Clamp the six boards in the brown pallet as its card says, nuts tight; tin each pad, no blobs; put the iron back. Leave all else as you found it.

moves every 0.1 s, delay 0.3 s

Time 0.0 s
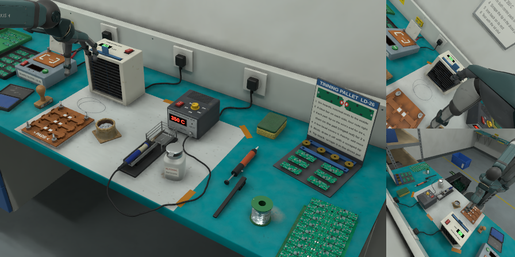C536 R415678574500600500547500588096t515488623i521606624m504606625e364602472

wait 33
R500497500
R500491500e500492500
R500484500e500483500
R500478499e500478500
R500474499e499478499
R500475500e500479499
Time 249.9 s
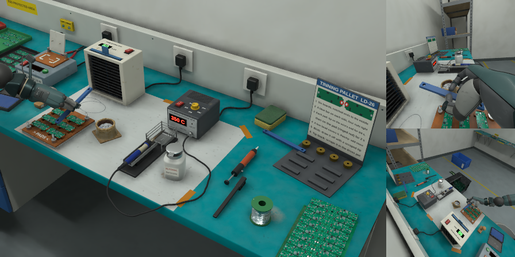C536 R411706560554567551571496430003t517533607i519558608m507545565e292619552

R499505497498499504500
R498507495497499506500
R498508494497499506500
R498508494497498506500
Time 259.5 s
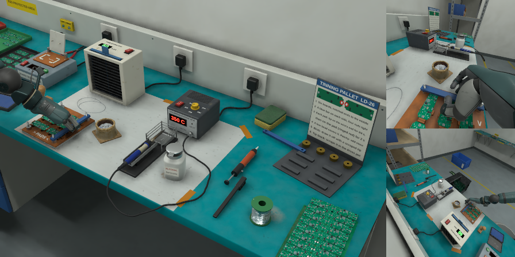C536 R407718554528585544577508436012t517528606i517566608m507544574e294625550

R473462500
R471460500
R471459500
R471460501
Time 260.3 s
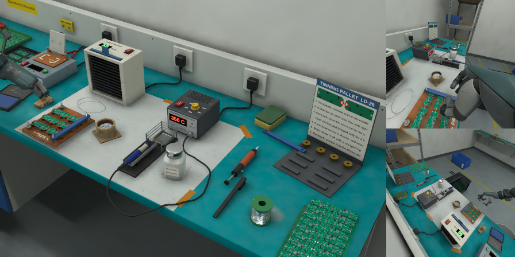C536 R385686553529585544576507436013t517527606i517566608m507544574e273592550

R474464500
R479471501
R486480501
R493490500
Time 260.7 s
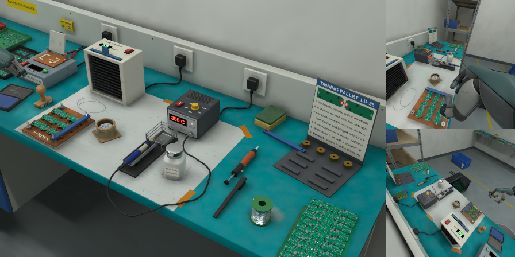C536 R373669553529585544576507436013t517527606i517566608m507544574e258580551

R498497500
hold
hold
hold
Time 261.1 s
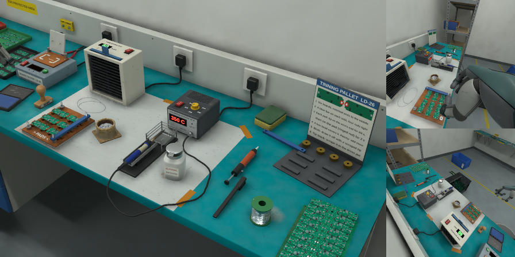C536 R369664553528585544576508436013t517527606i517566608m507544574e252577551

B504500503
B510500508
B517500514
B522500520
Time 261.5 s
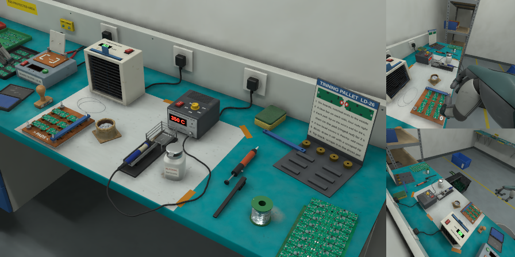C536 R369664554528585544576508436013t517527606i517566608m507544574e253577551

B528501525
R500500501 B534501530
B540501532
B545501536
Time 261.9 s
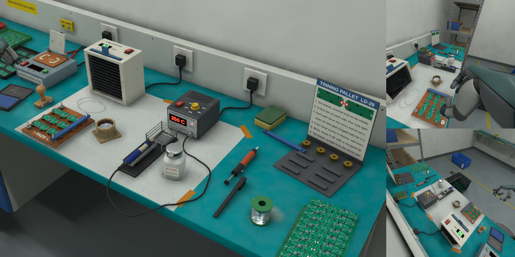C536 R375664555526585545580508440013t517527606i517566608m507544574e259577546

B549502542
B553502546
B558503548
B562503551
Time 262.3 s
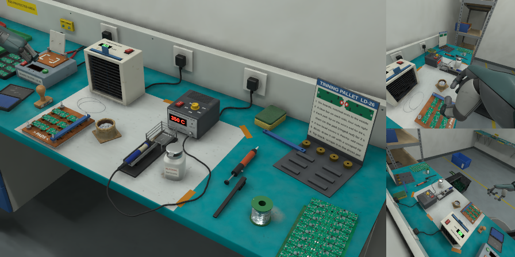C536 R387664559520585548586508450013t517527606i517566608m507544574e272577537

B565503554
R500500501 B567504556
R500500501 B569504558
B571504558
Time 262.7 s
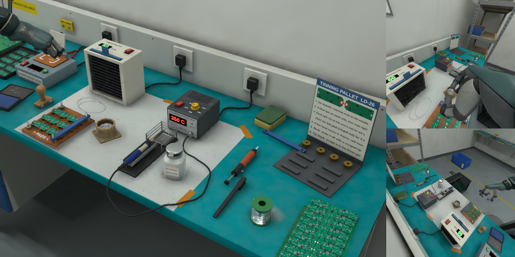C536 R402664566513585550593508464013t517527606i517566608m507544574e293577526

B572504559
B573504560
B573504560
B572505560
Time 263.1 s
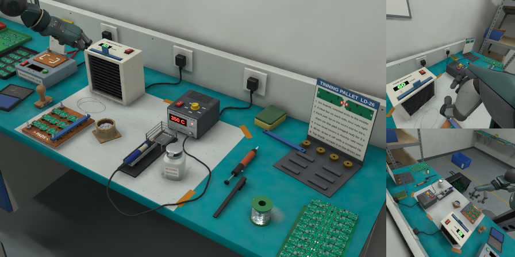C536 R418664578503585552598508481013t517527606i517566608m507544574e318577519

B571505560
B570504556
B568504554
B565504554
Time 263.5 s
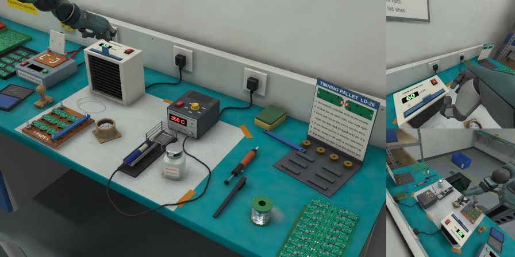C536 R432664593493585552600508500013t517527606i517566608m507544574e344577516

B561504551
B558503547
B555503544
B550503541
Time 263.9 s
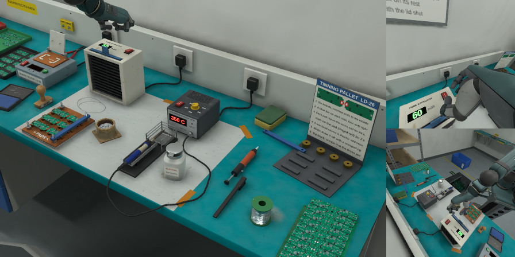C536 R442664609485585550598508517013t517527606i517566608m507544574e369577518

B546502537
R500499500 B541502531
B535502528
B529501523
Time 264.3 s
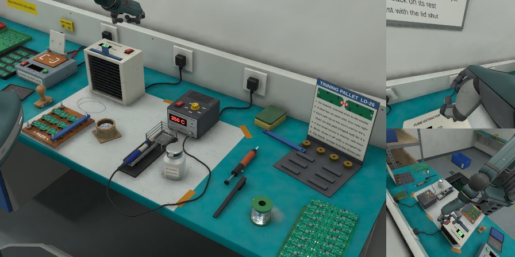C536 R448664622478585547595508530013t517527606i517566608m507544574e387577522

B523501516
R501500498 B518501511
B512501508
hold
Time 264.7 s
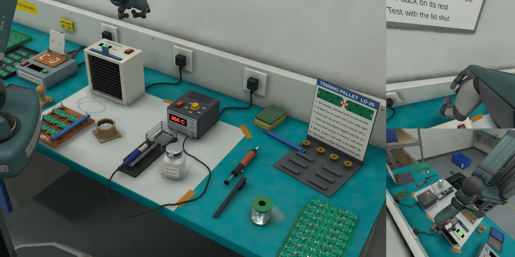C536 R451664630475585545592508537013t517527606i517566608m507544574e398577525

R499499500
hold
hold
hold
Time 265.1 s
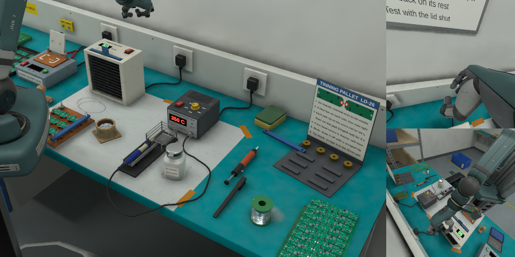C536 R453664630474585545592508538013t517527606i517566608m507544574e401577526

hold
hold
hold
hold
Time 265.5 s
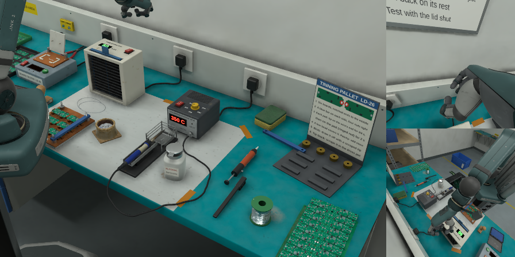C536 R452664631474585545592508538013t517527606i517566608m507544574e401577526

R501500499500500500500
R509502493499500498500
R518505485498499496500
R528507477496499494500
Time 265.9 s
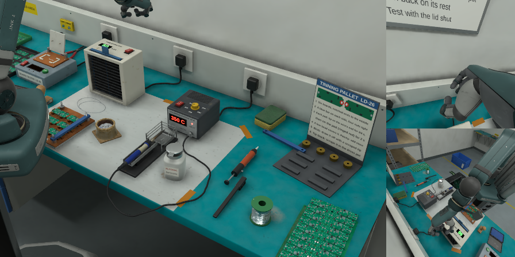C536 R452664631474585545592508538013t517527606i517566608m507544574e401577526

R535509471495499493500
R538511468494499492500
R539511467494499492500
R540511467494499492500
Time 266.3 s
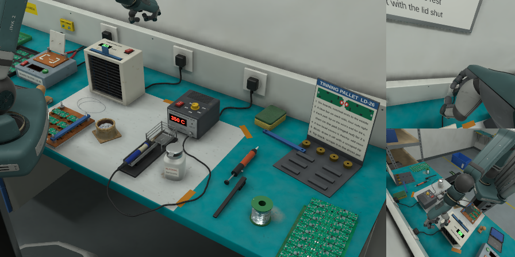C536 R464667622481590540592502539013t517527606i517566608m507544574e404577524

R540511467493499492500
R540511467493499493500
R541511466493499493500
R541511466492498493500
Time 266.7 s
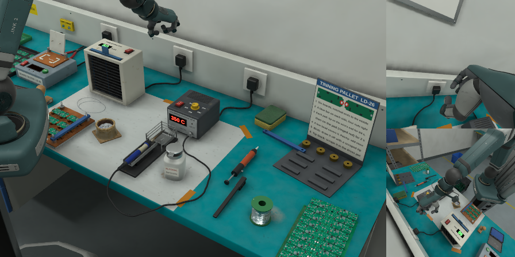C536 R481672608491595531591495541013t517527606i517566608m507544574e409578522

R540511466492498493500
R540511466492498493500
R540511467492498494500
R540511467492498494500
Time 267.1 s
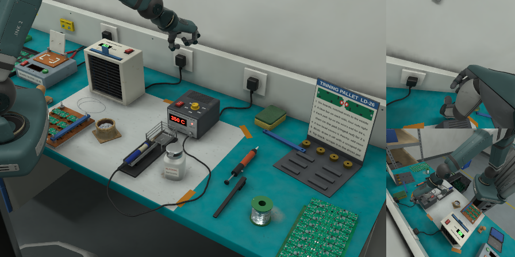C536 R498677593500598520589491545013t517527606i517566608m507544574e417581521

R540511467492498494500
R540511466492498494500
R540511466491497495500
R539511466491497495500
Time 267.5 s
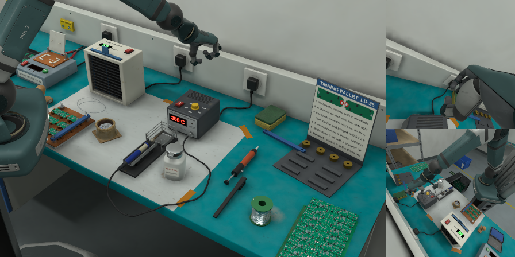C536 R516682579509599508587489549013t517527606i517566608m507544574e425585519

R539512467491497495500
R540511467491497495500
R540511467491497496500
R539512467491496496500
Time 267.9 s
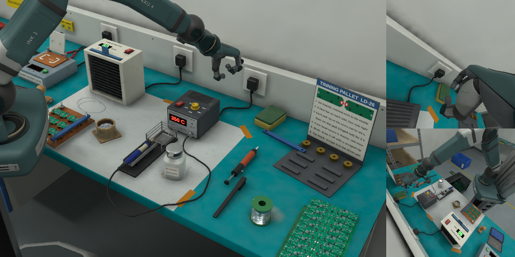C536 R533687565516599495583489554013t517527606i517566608m507544574e435591517

R539512467491496496500
R539512467491496496500
R540511467490495496500
R538511467490495496500
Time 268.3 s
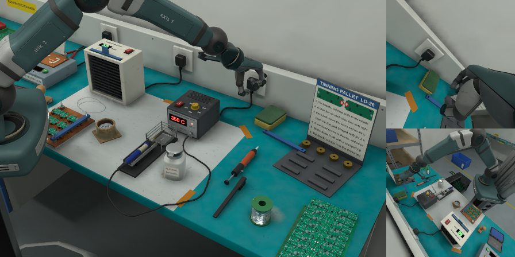C536 R551692551522596483580493560013t517527606i517566608m507544574e445601514

R536511470491496497500
R528509476493497498500
R520506483495498498500
R510502491
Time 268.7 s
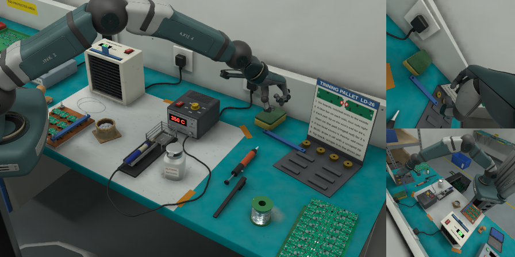C536 R568697537528592471575498566013t517527606i517566608m507544574e455614510

hold
hold
hold
R500506502
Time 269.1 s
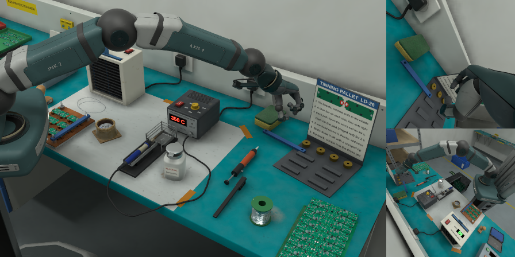C536 R573699532530590468574500568013t517527606i517566608m507544574e458619509

R500512505500499500500
R501515506
R501515506501500500500
R500515506
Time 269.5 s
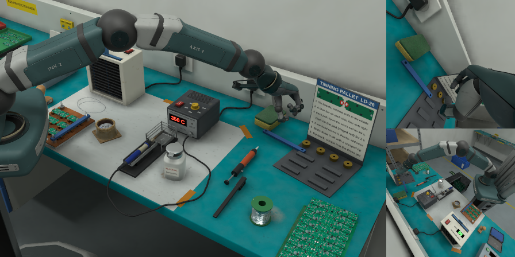C536 R573701533530590468573500568013t517527606i517566608m507544574e458621509

R499514507
R499515507500500501500
R500514506500500501500
R500514506
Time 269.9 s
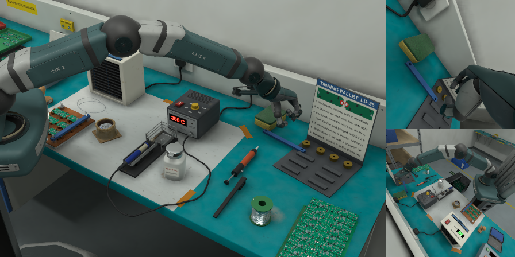C536 R573708535530590469573500568013t517527606i517566608m507544574e459625511

R500514506500500500500
R500515506500500500500
R500515506501500500500
R500514506
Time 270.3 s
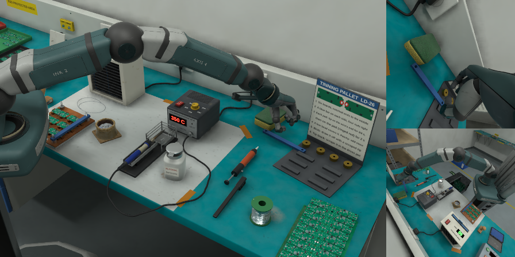C536 R573714538529591469573500568013t517527606i517566608m507544574e461630512

R500512506
R500508504
hold
R500499500500500500500
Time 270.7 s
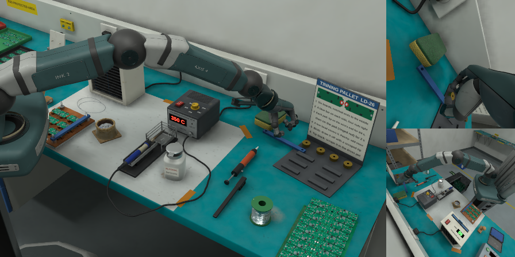C536 R573720541529591470573500569013t517527606i517566608m507544574e462635513

hold
hold
R500507500
R499514500
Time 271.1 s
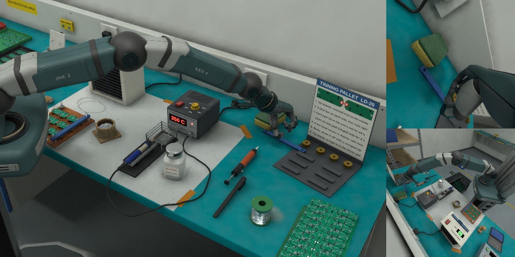C536 R573721541528591470573500569013t517527606i517566608m507544574e462636514

R499515500
R500512500
R500510500
R500510500
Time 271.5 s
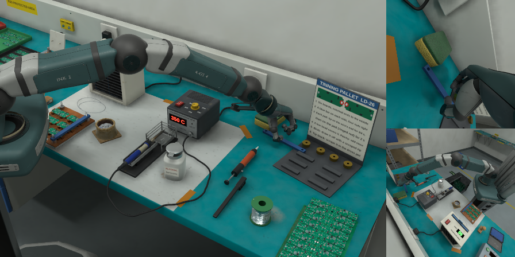C536 R573726541528591470573500569013t517527606i517566608m507544574e462639514

R500506500
hold
hold
Rt501505500i501495500
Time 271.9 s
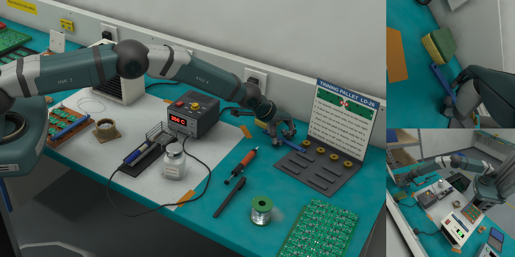C536 R573730541528591470573500569013t517527606i517566608m507544574e463642514

hold
hold
Ri500495500
Rt500501500i500495500
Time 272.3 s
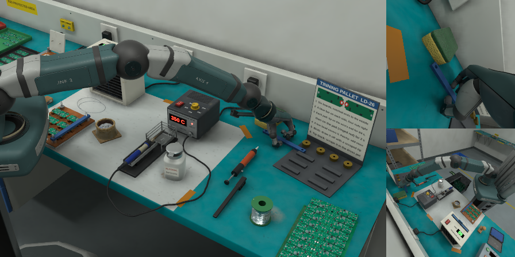C536 R573730541528591470573500569008t518530606i518563608m507544574e463642514

Rt499502500i500495500
Rt500499499i500499499
Rt500502498i500498498m500500498
Rt501505497i501495497m500500497
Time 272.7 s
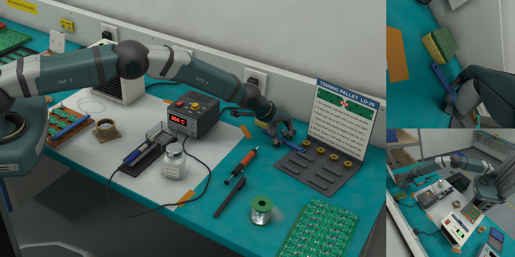C536 R573729541529591470573500569004t518532607i518558608m507544574e463642514

Rt501506497i501495497
Rt500506498i501493497m500500497
Rt500506498m500500497
Rm500500497
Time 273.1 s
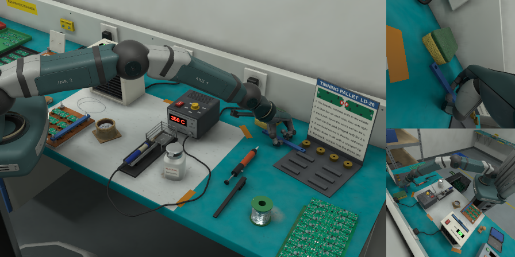C536 R573730541528591470573500569003t518533606i518558607m507544572e463642514

Rm500500497
hold
Rm500500497
R500498499
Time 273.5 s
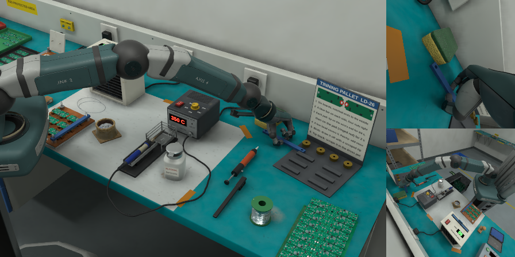C536 R573730541528591470573500569003t518533606i518558608m507544568e463642514

R499490499m500500497
R499480498
R498474498
R495473499m500501498
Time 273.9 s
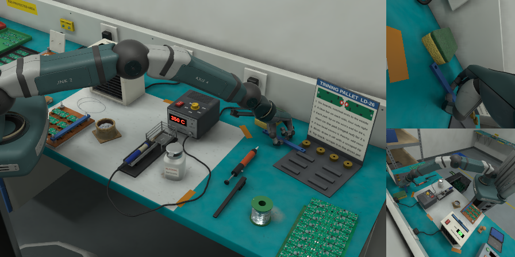C536 R573728541528591470573500569003t518533606i518558608m507544565e462640514

R487474503500499501500
R478473507
R468472512501498501500
R461470515501497501500
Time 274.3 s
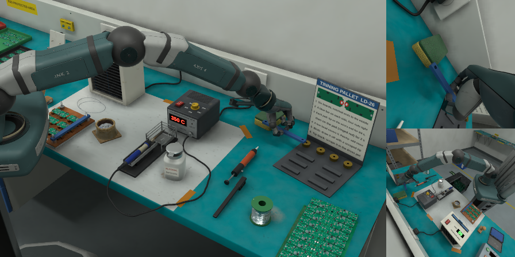C536 R570717541528591470572500569003t518533606i518558608m507545563e460628513

R458469516500497501500
R458470517500496501500
R458471517500496502500
R458471518501496502500
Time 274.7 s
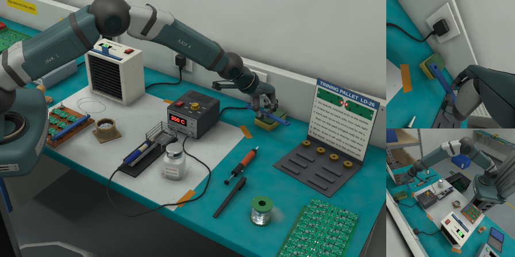C536 R554704547529592473570499572003t518533606i518558608m507545562e450608515

R458471519501496502500
R458473522501495502500
R458475524501494502500
R458477525500494502500
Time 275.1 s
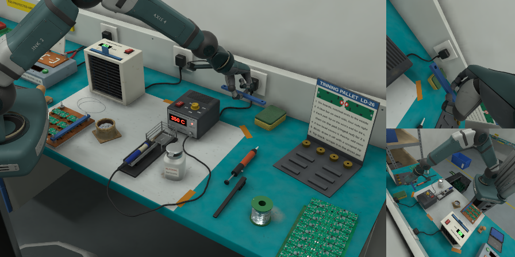C536 R536691554530592475565499576003t518533606i518558608m507545562e436592515

R458479528500493501500
R458480530501493501500
R458482532501493502500
R458484534500492502500
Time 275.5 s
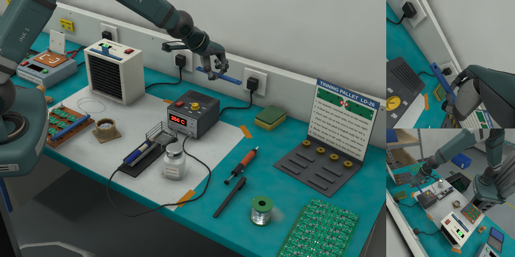C536 R517681565531593479557500582003t518533606i518558608m507545562e423582515

R459487535500491502500
R460488537501491501500
R460489538501491501500
R460491538500491502500
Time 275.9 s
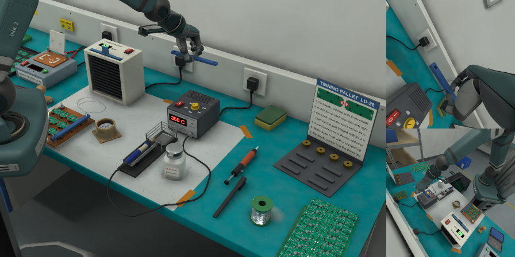C536 R500674579531593483547500588003t518533606i518558608m507545562e412577516

R460492539500491502500
R460493539501490501500
R460494539501490501500
R460495539500491501500
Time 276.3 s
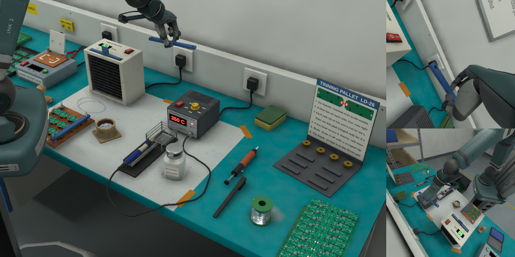C536 R483670595531594488535500594003t518533606i518558608m507545562e406575518

R459497539500490501500
R459499539500490501500
R459499539501491501500
R459500538501491501500
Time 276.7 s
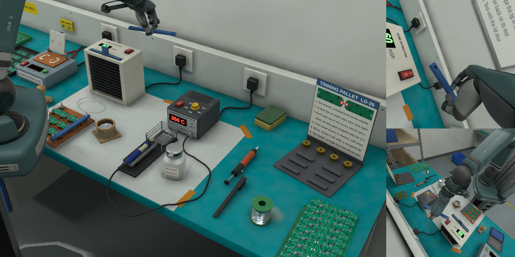C536 R466668611532594493520501598003t518533606i518558608m507545562e402575522

R460501537500491501500
R462502536500492501500
R469502529501494501500
R478501520501496501500
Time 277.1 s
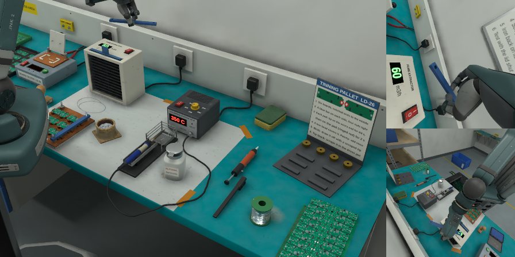C536 R449668627532595497506501600003t518533606i518558608m507545562e399578529

R488500510500497500500
R495500504500499500500
hold
hold
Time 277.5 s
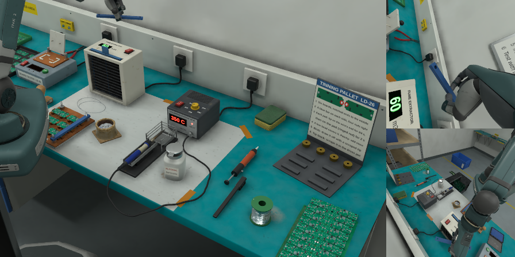C536 R439668637531595500499501600003t518533606i518558608m507545562e397580534

B500500500
B499500499
B494500496
B489500493
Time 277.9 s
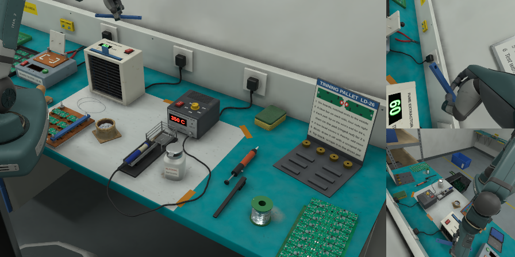C536 R439669637531595500499500600003t518533606i518558608m507545562e397580534

B483500493
B478500491
B472500489
B467500488
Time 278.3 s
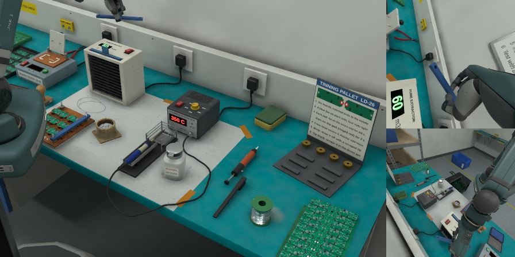C536 R440669634531595499503500600003t518533606i518558608m507545562e394580532

B463500485
B458500481
B454500477
B450500473
